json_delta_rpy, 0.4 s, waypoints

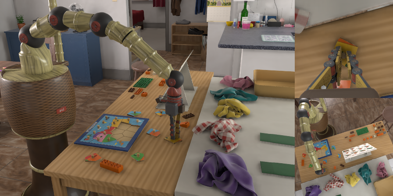R 786 209 29, 0 -1 -100, 17 -99 1, 10. Base. Camera 1470 -808 725, -59 71 -38, 78 63 -3

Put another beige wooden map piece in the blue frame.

{"arm": {"position": {"x": -2.3, "y": -0.2, "z": 29.5}, "rotation": {"roll": 0.2, "pitch": -0.1, "yaw": -0.7}, "grip": 0.00}, "base": {"forward": 0.1, "left": -0.2, "turn_left": 0.0}}
